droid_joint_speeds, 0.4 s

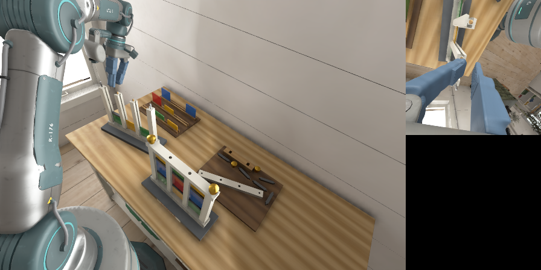R joints -33 40 69 10 91 -66, 491 353 1040, -38 -4 -92, -92 -12 38, 16. Torso joints 144. Base. Camera 115 -279 1500, 60 32 -73, 56 -82 11

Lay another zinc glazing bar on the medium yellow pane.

[0.35, -0.33, 0.33, -0.05, 0.01, -0.11, 0.82, 0.000, 0.000, 0.000, 0.000]
